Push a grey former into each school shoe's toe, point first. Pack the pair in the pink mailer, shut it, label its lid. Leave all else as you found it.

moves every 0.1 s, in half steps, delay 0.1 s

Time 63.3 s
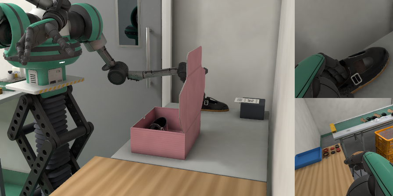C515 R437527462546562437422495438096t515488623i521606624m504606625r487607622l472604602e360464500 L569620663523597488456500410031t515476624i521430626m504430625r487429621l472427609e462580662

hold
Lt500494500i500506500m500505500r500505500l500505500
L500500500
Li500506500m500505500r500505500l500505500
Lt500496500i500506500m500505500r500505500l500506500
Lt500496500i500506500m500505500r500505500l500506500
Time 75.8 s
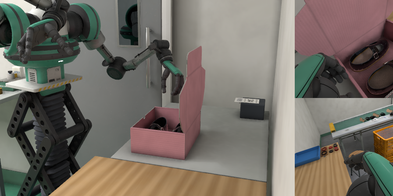C515 R433527473547562437422495437096t515488623i521606624m504606625r487607622l472604602e355464511 L522588602476595479416491554029t515475624i521432625m504432625r487430622l472429609e459577680

B480514501
hold
hold
hold
hold
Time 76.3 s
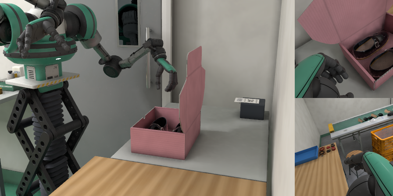C515 R428526485547562437423495437096t515488623i521606624m504606625r487607622l472604602e352464521 L517588613476595478416491554029t515475624i521432625m504432625r487430622l472429609e454577690

hold
hold
hold
hold
hold
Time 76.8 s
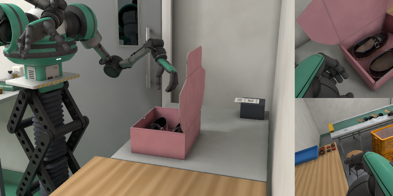C515 R429526484547562437423495437096t515488623i521606624m504606625r487607622l472604602e352464521 L517588613476595478416491554029t515475624i521432625m504432625r487430622l472429609e454577690

L501502498
R500512500e503508503 L500512500e503508505
R500528502e503522505 L499528502e507522511
R500546502e505538505 L499548502e507536513
R502554500e507544502 L500556500e505542513
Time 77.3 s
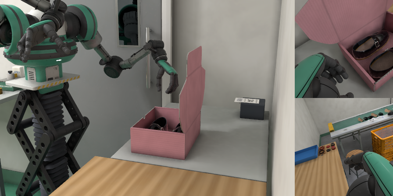C515 R429529484547562437422495437096t515488623i521606624m504606625r487607622l472604602e352466521 L518591613476595479416491554029t515475624i521432625m504432625r487430622l472429609e455578691

R501554498e507542502 L502554500e505540511
R500548498e504542501 L500546500e507540511
R498540500e498542500 L500540500e509538510
R499534502e494542501 L500532500e513536509
R499520502e491536504 L500518500e514526509
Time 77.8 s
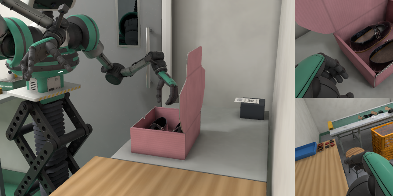C515 R429542483547562437423495437096t515488623i521606624m504606625r487607622l472604602e354477522 L518604613476595479416491554029t515475624i521432625m504432625r487430622l472429609e456588694

Le510510508
R498496500
hold
hold
hold
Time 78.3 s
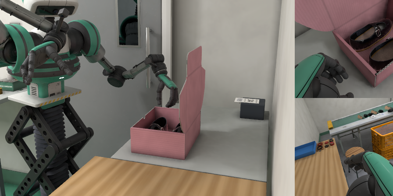C515 R429544484547562437422495437096t515488623i521606624m504606625r487607622l472604602e352481522 L518606613476595478416491554029t515475624i521432625m504432625r487430622l472429609e458591696

L528470497492492502500
L558436494484486502500
L575416496478480501500
L575418503477480499500
L573420511477480499500
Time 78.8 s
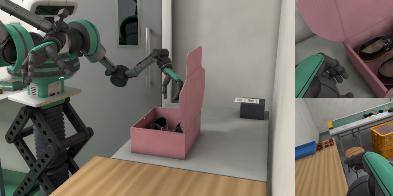C515 R429545484547562437423495437096t515488623i521606624m504606625r487607622l472604602e352481522 L527596611477592468412495548029t515475624i521432625m504432625r487430622l472429609e463590692

L574420517475482498500
L574422517473482498500
L576422515473484498500
L576424506472484496500
L576428498472484496500
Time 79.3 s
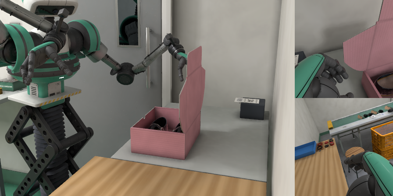C515 R429545484547562437423495437096t515488623i521606624m504606625r487607622l472604602e352481522 L546575614484582446406504534029t515475624i521432625m504432625r487430622l472429609e471585686

L570438485472486496500
L561448479477490497500
L535470483487494497500
L513488493496496499500
hold
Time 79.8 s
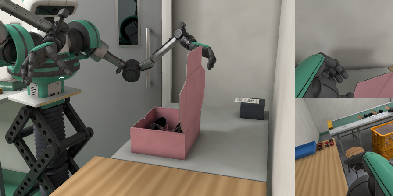C515 R429545484547562437423495437096t515488623i521606624m504606625r487607622l472604602e352481522 L562561610492570429403512523029t515475624i521432625m504432625r487430622l472429609e479580677

hold
L500500500
hold
R497502495504504493500
R490502486510512483500e483508496
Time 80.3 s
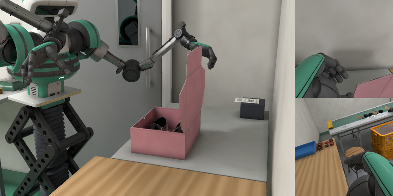C515 R429545484547562437423495437096t515488623i521606624m504606625r487607622l472604602e352481522 L562561610492570429403512522029t515475624i521432625m504432625r487430622l472429609e479580677

R482504476515520470500e470512495
R476508469522530456500e459518491
R472512461530538443500e447530486
R469520458539548431500e439540484
R473526457545556421500e434552481
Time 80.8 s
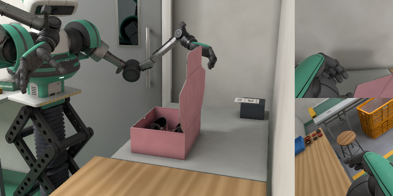C515 R425546477552557437415528455096t515488623i521606624m504606625r487607622l472604602e344485520 L562561610492570429403512522029t515475624i521432625m504432625r487430622l472429609e479580677

R478534462553564413500e433564477
R490542467560570407500e436578474
R506546476569576401500e444588472
R527550485579580401500e456598470
R550546496590582402500e471606466
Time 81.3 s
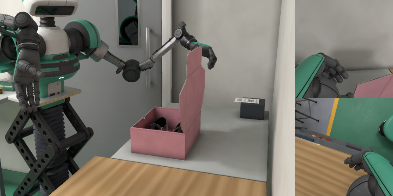C515 R421555468554546430459588525096t515488623i521606624m504606625r487607622l472604602e328502514 L562561610492570429403512522029t515475624i521432625m504432625r487430622l472429609e479580677

R574542507601582408500e491608463
R597530511607578414500e513608460
R615520507604574421500e531602459
R629510504600568428500e548590462
R637504506596562436500e561580465
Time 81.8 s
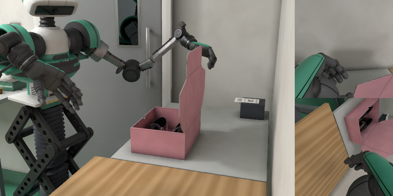C515 R440565468549564440557529577096t515488623i521606624m504606625r487607622l472604602e327529505 L562560610492570429403512522029t515475624i521432625m504432625r487430622l472429609e479580677

R634500501587554442500e571564469
R629494498574546447500e572552476
R621490499562538450500e573540480
R613486510557530453500
R603478518553522454500
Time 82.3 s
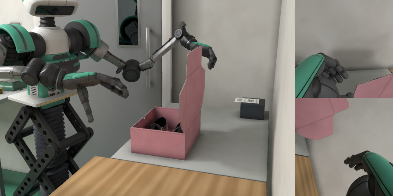C515 R474565469563570466578447535096t515488623i521606624m504606625r487607622l472604602e345545498 L562560610492570429403512522029t515475624i521432625m504432625r487430622l472429609e479580677

R592472525547514456500
R579472530540508460500e561514498
R565472532533504465500e555506499
R553470532528500471500e547500499
R540478529523498478500e537504501
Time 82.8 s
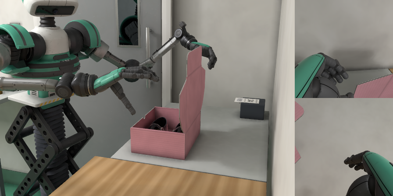C515 R497557476583554484554416499096t515488623i521606624m504606625r487607622l472604602e361550496 L562560610492570429403512522029t515475624i521432625m504432625r487430622l472429609e479580677

R530482522516498482500e529502501
R518484514509498487500
R508496508505498495500
hold
hold
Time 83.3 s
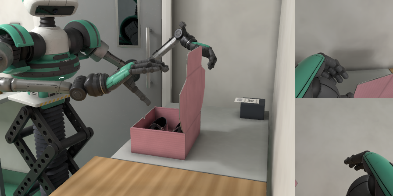C515 R504553481590543492543410489096t515488623i521606624m504606625r487607622l472604602e368551496 L562561610492570429403512522029t515475624i521432625m504432625r487430622l472429609e479580677

hold
R500498500
R502496500500502500500
R506492501501502498500
R512488499503504495500
R516484498505504495500
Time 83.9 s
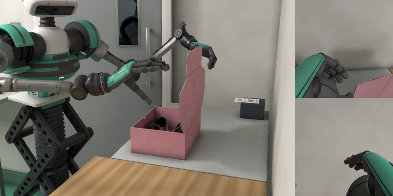C515 R505552481590543492542410487096t515488623i521606624m504606625r487607622l472604602e369551496 L562561610492570429403512522029t515475624i521432625m504432625r487430622l472429609e479580677

R522478497507506494500
R526476496509508494500e526510506
R530474495511510493500e531514507
R532478494513510493500e535514508
R534478494513512495500e539512509
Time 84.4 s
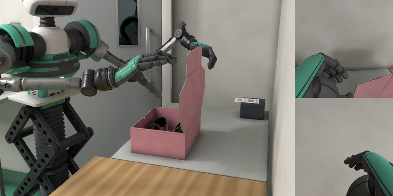C515 R511547480592539489536409478096t515488623i521606624m504606625r487607622l472604602e375552497 L562561610492570429403512522029t515475624i521432625m504432625r487430622l472429609e478580677

R537480493516512496500e540512513
R538486495518512498500e545514516
R541494498523512501500e548516519
R542500504526510504500e548518521
R544508510527508508500e549518523
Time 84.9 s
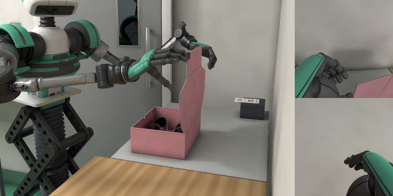C515 R521544478591539486531414460096t515488623i521606624m504606625r487607622l472604602e385556500 L562561610492570429403512522029t515475624i521432625m504432625r487430622l472429609e479580677

R545518518528504512500e550518527
R545528526530500515500e548516529
R543538533535496516500e547518532
R540550540539494517500e543520533
R534560539542492521500e539520534
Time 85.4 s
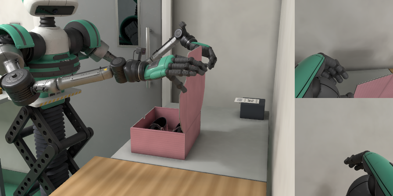C515 R532551484586552498540432438096t515488623i521606624m504606625r487607622l472604602e398560507 L562561610492570429403512522029t515475624i521432625m504432625r487430622l472429609e479580677

R524566531543492525500e532518529
R510562514540492527500e524510523
R493552498532492529500e515500513
R478534487524488531500e509488502
R467520483518482531500e503482495
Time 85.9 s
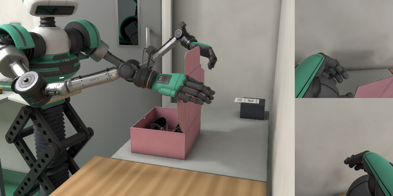C515 R535567490572566524556466424096t515488623i521606624m504606625r487607622l472604602e405563513 L562561610492570429403512522029t515475624i521432625m504432625r487430622l472429609e479580677

R462506487512476526500e502480491
R462494495511472520500
R464486505510468514500
R465478510510468508500
R468476514509470502500t500498499
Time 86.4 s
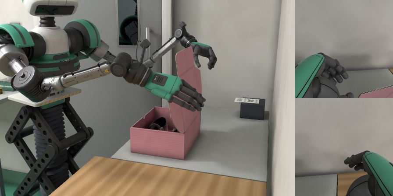C515 R526567489551573546577486437096t515489624i521606624m504606625r487607622l472604602e406558512 L562561610492570429403512522029t515475624i521432625m504432625r487430622l472429609e478580677

R472476513506472501500t500497499
R478476511505476497500
R484478510503482497500
R487488507501488498500
R493492504t500501500
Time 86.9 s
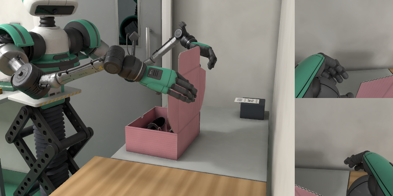C515 R519562493541570558588488453096t515486623i521606624m504606625r487607622l472604602e406556511 L562561610492570429403512522029t515475624i521432625m504432625r487430622l472429609e478580677

R498498500502498500500
hold
R500500500
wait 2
Rt500512502i500495501m500494500r500494500l500496502
Rt500517502i500489501m500489500r500489500l500492504
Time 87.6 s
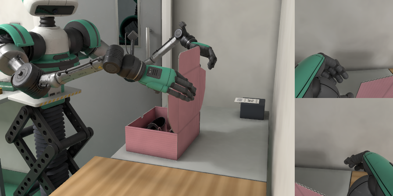C515 R519561493540570560588488455096t515488623i521606624m504606625r487607622l472604602e406556511 L562561610492570429403512522029t515475624i521432625m504432625r487430622l472429609e478580677

Rt500517501i500488501m500488500r500488500l500492504
Rt500512500i500488500m500488500r500488500
Rt500511500i500489500m500488500r500488500l501494503
Rt500514500i500489500m500488500r500488500l501490503
Rt500514500i500489500m500488500r500488500l500486502
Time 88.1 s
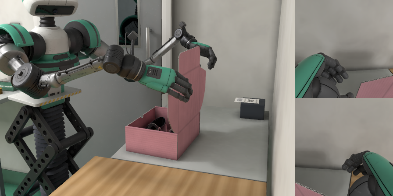C515 R519561493540570560588488455065t515509624i521588626m504589625r488589622l472595607e406556511 L562561610492570429403512522029t515475624i521432625m504432625r487430622l472429609e478580677

Rt500511500i500489500m500488500r500488500l500486501
Rt500503500i500488500m500488500r500488500l500489500
Rt500502500i500495500m500495500r500495500l500491500
Rt500502500i500495500m500495500r500496500l500496500
Rt500508498i500496499m500498499r500498500l500496500
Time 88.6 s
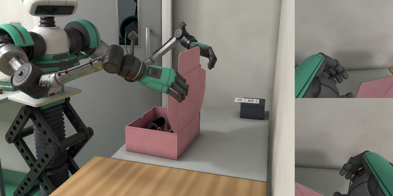C515 R519561493540570560588488455034t515522625i521571626m504572625r488572622l473575609e406556511 L562561610492570429403512522029t515475624i521432625m504432625r487430622l472429609e478580677

Rt500501500i500497500m500498500l500498500
Rt500506499i500496499m500498500
Rt501512497i500493498m500496499
Rt500498500i500501500m500499500
Rt500494501m500501500
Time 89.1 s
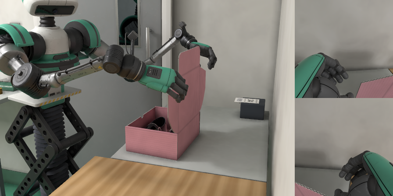C515 R519561493540570560588488455025t515528624i521567625m504569625r488570622l473571609e406556511 L562561610492570429403512522029t515475624i521432625m504432625r487430622l472429609e478580677

hold
hold
R473498498500506500500e460518479 L504502481500510500500
R448500498500512500500 L509508463500518500500
R448512504500514500500 L505518452500516500500
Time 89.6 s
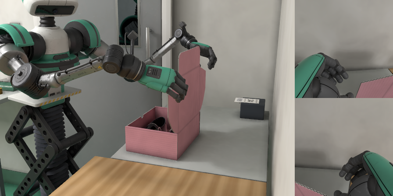C515 R518561493541570559588488454028t515525624i521569625m504569625r488570622l473571609e404557510 L562561609491570429404512524029t515475624i521432625m504432625r487430622l472429609e479580676

R473520515500510500500 L495528456
R503534528 L493536463
R521540536 L494538466
R527538535 L495530472
R521530526 L494524477
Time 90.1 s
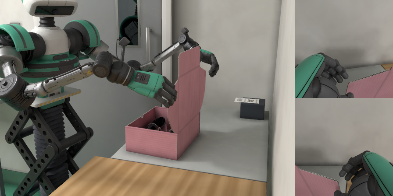C515 R513567497545570555584488447029t515525624i521569625m504569625r488570622l473571609e394564507 L562568599486570430406512531029t515475624i521432625m504432625r487430622l472429609e479581671

R510516514 L497510486
R501506506 L497502495
hold
Rt500502500i500498500m500498500r500497500l500497500 Lt500498500i500501500m500502500r500503500l500503500
Rt500505500i500496500m500496500r500495500l500495500 Lt500495500i500503500m500504500r500505500l500505500
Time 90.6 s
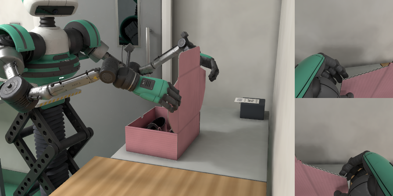C515 R516571501545570556584488447029t515525624i521569625m504569625r488570622l473571609e395566508 L561571595486570430406512531029t515475624i521432625m504432625r487430622l472429609e478582670

Ri500496500m500496500r500495500l500495500 L500500500m500504500r500505500l500505500
Rt500504500i500496500m500496500r500495500l500495500 Lt500496500i500503500m500504500r500505500l500505500
Rt500503500i500496500m500496500r500495500l500494500 Lt500497500i500503500m500504500r500505500l500505500
Rt500503500i500496500m500496500r500495500l500494500 Lt500497500i500503500m500504500r500505500l500505500
Rt500503500i500495500m500496500r500495500l500494500 Lt500497500i500503500m500504500r500505500l500505500
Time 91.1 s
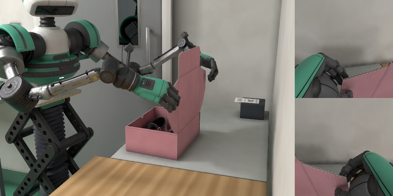C515 R516571501545570556584488447018t515530624i521563625m504563625r488562622l472564609e395566508 L561571595486570430406512531018t515469624i521435625m504437625r487437622l472436609e478582670

Rt500504500i500495500m500495500r500495500l500494500 Lt500496500i500503500m500504500r500505500l500505500
Ri500495500m500496500r500495500l500494500 Lt500496500i500503500m500505500r500505500l500505500
Rt500504500i500495500m500495500r500495500l500495500 Lt500496500i500503500m500505500r500505500l500505500
Rt500504500i500495500m500495500r500495500 Lt500496500i501503500m500505500r500505500l500505500
Rt499504500i500495500m500495500 Lt500496500i501503500m500505500
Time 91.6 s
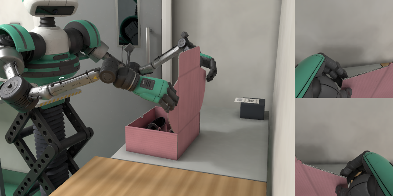C515 R516571501545570556584488447006t516535624i521556625m504557625r488555622l472555610e395566508 L561571595486570430406512531008t515464624i520440625m504444625r487445622l472443609e478582670

Rt499504500i500496500m500495500 Lt500496500i500504500m500504500
Rt500502499i500498499m500500499r500497500l500497500 Lt500501500m501500500
Rt501509497i500495498m500499499r500497500 Li500504501
Rt502515494i499492496m500497498 Li500504500
Rt502517494i499491496m500496498 Li500505500
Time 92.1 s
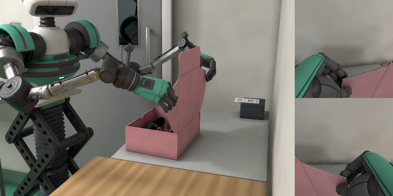C515 R516571501545570556584488447000t515538624i521553626m504553625r488550622l472551610e395566508 L561571596486570430406512531003t515464625i521445625m504446626r487449622l472447609e478582670

Ri499490496m500495498r500498500l500499500 Lt501492498i500502498m500503499
Lt501485495i499505497m500504498r500503500l500503500
Lt502481493i499507496m500505497
Lt502483494
Lt502485495m500506498
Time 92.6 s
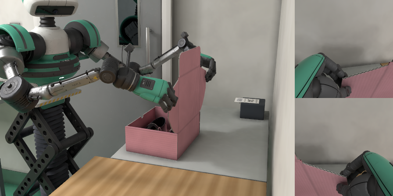C515 R516571501545570556584488447000t516540624i521553626m504553625r487548622l472550610e395566508 L561571595486570430406512531000t515461624i521447625m504447625r487451622l472449609e478582670

Li500508497
hold
Lm500506497
hold
hold
hold
R498498500
L498496500
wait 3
R486498512500522502500 L483498504500478500500t501485494m501507496
R471500524502544501500 L465500507500456502500
